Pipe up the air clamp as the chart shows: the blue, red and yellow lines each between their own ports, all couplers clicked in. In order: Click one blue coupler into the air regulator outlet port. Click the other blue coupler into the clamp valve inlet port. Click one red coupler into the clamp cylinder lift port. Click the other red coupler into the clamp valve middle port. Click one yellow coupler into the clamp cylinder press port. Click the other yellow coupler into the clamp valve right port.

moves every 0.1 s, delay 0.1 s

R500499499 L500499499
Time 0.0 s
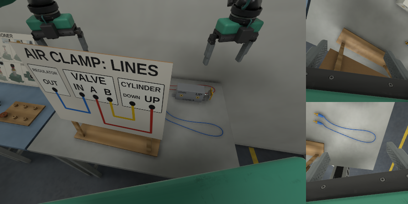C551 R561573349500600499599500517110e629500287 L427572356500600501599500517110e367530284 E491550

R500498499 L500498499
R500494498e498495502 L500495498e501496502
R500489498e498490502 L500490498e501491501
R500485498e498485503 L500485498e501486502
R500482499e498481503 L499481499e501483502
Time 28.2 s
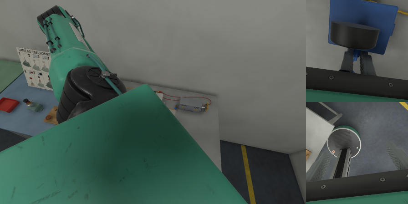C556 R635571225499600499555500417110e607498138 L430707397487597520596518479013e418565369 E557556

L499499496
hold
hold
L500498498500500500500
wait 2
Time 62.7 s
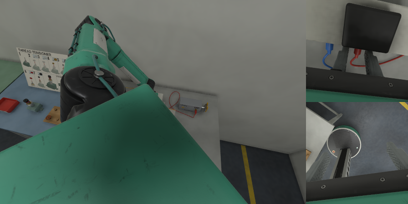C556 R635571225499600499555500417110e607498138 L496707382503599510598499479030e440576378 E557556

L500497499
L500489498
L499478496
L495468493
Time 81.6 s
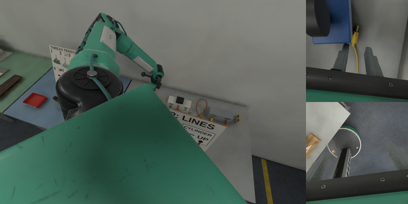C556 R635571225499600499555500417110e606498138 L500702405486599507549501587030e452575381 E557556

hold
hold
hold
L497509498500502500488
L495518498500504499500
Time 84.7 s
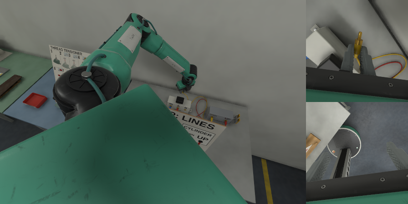C556 R635571225499600499555500417110e606498137 L555690395498599517593496536012e484576382 E557556

L541501453500515500500e540506489
L532503447500515501500e537507488
L522505444499516501500
L500509446499519501500
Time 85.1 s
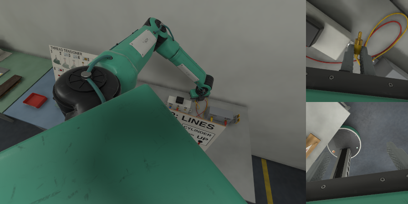C556 R634571225499600499555500417110e606498137 L573691375501598518599497513012e501578378 E557556

L477514452499521501500
L459517463499521501500
L451519476499518501500e474514505
L461520490499513501500e475518503
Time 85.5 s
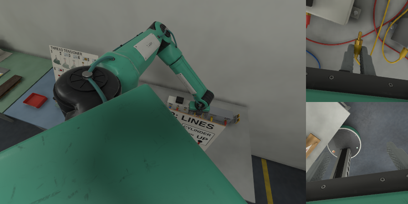C556 R634571225499600499555500417110e606498138 L567697355504599516599498483012e501581377 E557556

L477520500499508501500e488513500
L491512503e498506499
L497504501500501501500
hold
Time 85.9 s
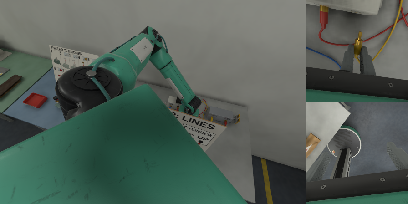C556 R635571225499600499555500417110e607498137 L556705353505599514595499470012e495586378 E557556

hold
hold
hold
hold
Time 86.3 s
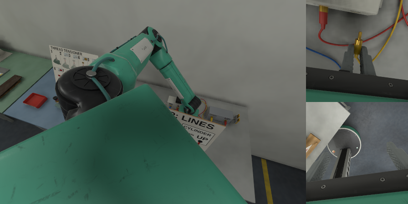C556 R635571225499600499555500417110e606498138 L556705353504599514595500469012e495586378 E557556

L499499501
hold
hold
hold
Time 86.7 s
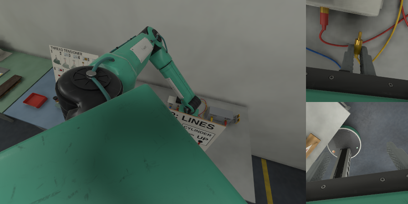C556 R635571225499600499555500417110e606498138 L556705353504599514595500469012e494586378 E557556

L497499504
L496500510
L496500512501500499500
L496500512
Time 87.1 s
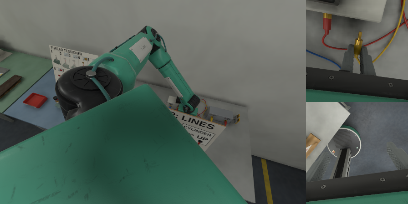C556 R635571225499600499555500417110e606498138 L555705356505599514595500469012e493586379 E557556

L497502509
L499503506
L501504504
L501503504
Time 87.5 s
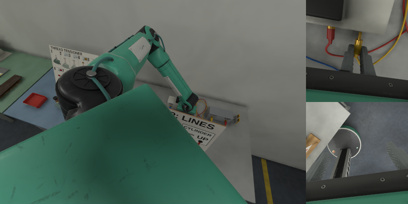C556 R635571225499600499555500417110e606498138 L554707360505599515595500469012e492586379 E557556

L500501504
L500499503
L500499502
L500499503
